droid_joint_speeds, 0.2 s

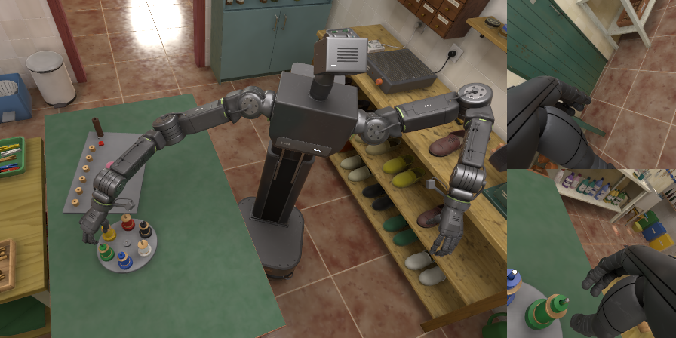R joints 26 61 -9 72 51 -61 12, 541 -590 147, 2 -3 -100, 93 -38 3, 29, tips 13 19 105, 20 60 105, 6 61 105, -8 34 54, -18 33 48. L joints 32 122 -31 126 101 -43 23, 394 410 333, 0 0 -100, -100 0 0, 81, tips 13 10 103, 18 -89 104, 3 -90 105, -11 -90 102, -24 -88 86. Torso joints 816. Base. Camera 920 -145 1156, -61 -1 -79, -18 98 12

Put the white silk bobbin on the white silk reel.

[-1.62, 0.56, 0.95, 0.73, 0.32, 0.24, 0.57, 0.64, 0.000, 0.000, 0.000, 0.000, 0.000, 0.000, 0.000, -0.007, 0.000, 0.000, 0.000, 0.000, 0.000, 0.000, 0.000, 0.00, 0.00, 0.00, 0.00, 0.00, 0.00, 0.00, 0.00, 0.000, 0.000, 0.000, 0.000, 0.000, 0.000, 0.000, 0.000, 0.000, 0.000, 0.000, 0.000, 0.000, 0.000, 0.000, 0.000, 0.000, 0.000, 0.00]
